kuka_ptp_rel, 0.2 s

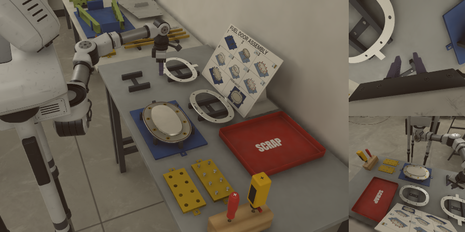R joints -73 101 90 69 78 95 28, 727 379 943, -3 -2 -100, -41 -91 3, 33. Torso joints 587. Base. Camera 191 -951 1788, 33 71 -62, 91 -41 1

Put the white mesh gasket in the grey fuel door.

PTP_REL {A1 3.07, A2 -0.23, A3 1.31, A4 -9.00, A5 0.79, A6 0.05, A7 -2.00}
